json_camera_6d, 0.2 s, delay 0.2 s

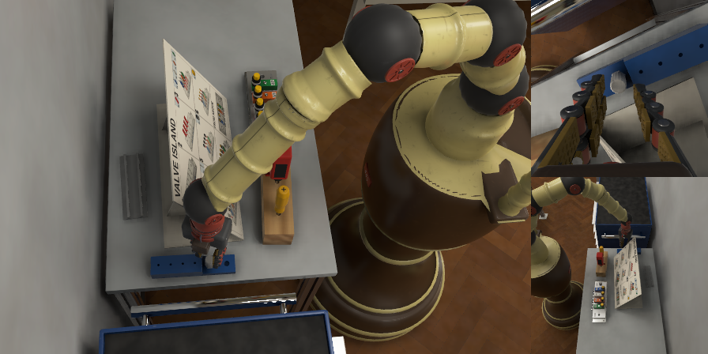R -128 172 1243, -7 46 88, -96 -29 7, 32. Base. Camera 1280, 7 -46 -89
{"arm": {"position": [-0.128, 0.172, 1.243], "rotation": [-0.286, 0.840, -0.462, -0.955, -0.287, 0.069], "gripper": 0.032}, "base": [0.000, 0.000, 0.000]}

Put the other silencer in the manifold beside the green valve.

{"arm": {"position": [-0.130, 0.185, 1.271], "rotation": [-0.286, 0.840, -0.461, -0.955, -0.287, 0.070], "gripper": 0.032}, "base": [0.000, 0.000, 0.000]}
